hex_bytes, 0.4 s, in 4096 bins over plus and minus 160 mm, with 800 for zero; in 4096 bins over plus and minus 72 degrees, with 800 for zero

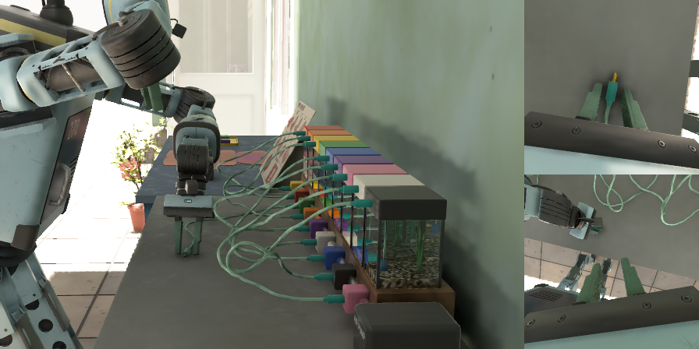R -219 121 1378, 18 98 11, 50 1 -87, 30. L -167 459 1484, -4 94 -34, -99 0 11, 30. Base. Camera 1294, 0 19 98, 100 -1 0

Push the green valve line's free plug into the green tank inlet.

800800800800800800B9D7FF7F68038048017F2F82800800800
